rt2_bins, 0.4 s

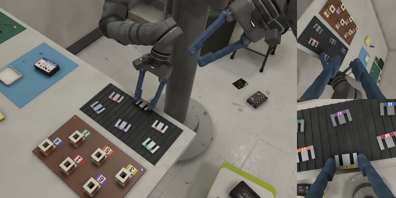R 444 47 28, 43 -6 -90, -13 -99 0, 47. L 433 200 308, 49 -57 -66, 19 -66 72, 25. Camera 911 340 748, -53 -31 -79, -52 86 0

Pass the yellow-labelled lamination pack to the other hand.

0 128 128 149 128 128 128 162 128 128 128 128 128 128 204
